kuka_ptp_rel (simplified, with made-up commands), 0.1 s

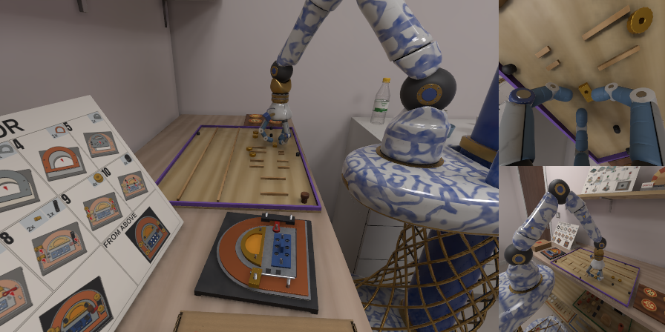R joints 23 32 -15 115 14 35 12, 398 -243 23, 0 0 -100, 51 -86 0, 31, tips 0 -23 132, 21 12 132, -20 11 133. Torso joints 551. Base. Camera 451 669 348, 5 -90 -42, -100 -6 1

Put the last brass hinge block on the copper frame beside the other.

PTP_REL {A1 0.16, A2 0.73, A3 0.24, A4 -0.16, A5 0.25, A6 -0.57, A7 -0.15}
GRIP(31.1)
